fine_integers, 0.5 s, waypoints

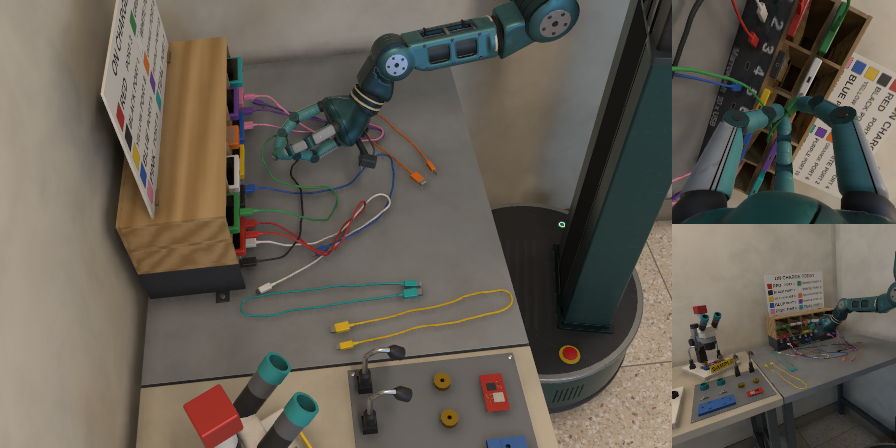R 517 206 135, 84 51 -20, 24 -1 97, 12, tips 0 -9 152, 22 13 155, -7 4 152. Base. Camera 245 1081 1058, 13 -61 -78, -99 -14 -6
51716,20631,13543,11420,17384,15380,1237,0,-916,15177,2224,1284,15484,-745,430,15247,0,0,0

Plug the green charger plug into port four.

52851,23316,15543,18845,12231,16962,0,0,-653,15047,1519,839,15202,-120,73,14896,13,0,-5
